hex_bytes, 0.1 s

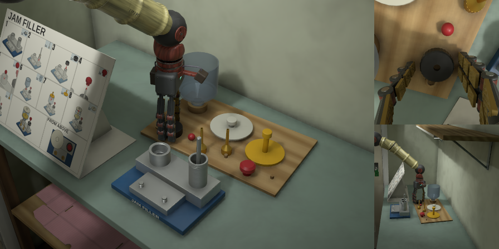R -43 775 991, 0 100 -1, -25 -1 -97, 74. Camera 810, 0 62 79, 100 0 0

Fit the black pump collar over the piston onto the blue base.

7FA8018058008008009E5
